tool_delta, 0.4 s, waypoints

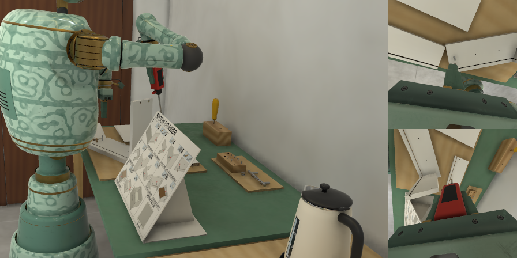R -127 301 1695, 20 97 11, 60 -21 77, 42. L -363 508 1847, 3 99 -14, 47 -14 -87, 0. Base. Camera 644, 2 28 96, 100 -7 0

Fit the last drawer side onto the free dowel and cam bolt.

R500500499500500500490 L499500500500500500501 B494440383
